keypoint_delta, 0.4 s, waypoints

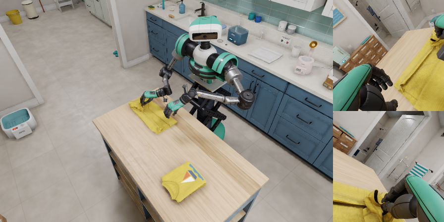R -234 1151 1283, -58 81 -6, -81 -58 -9, 0, tips 14 43 124, 22 51 126, 3 50 126, -12 47 122, -28 49 109. L -21 1066 1075, -20 98 -4, 95 21 22, 30, tips 15 -25 124, 21 -69 126, 4 -69 125, -12 -70 121, -28 -72 109. Base. Camera 1200, -3 69 72, 100 5 0

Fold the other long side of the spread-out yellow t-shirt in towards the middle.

R510504529495493473497491467t509546469i496470483m503485492r500500500l500501500 L499500501505501500497499498t500500500i500500500m500500500r500500500l500500500 B500500500
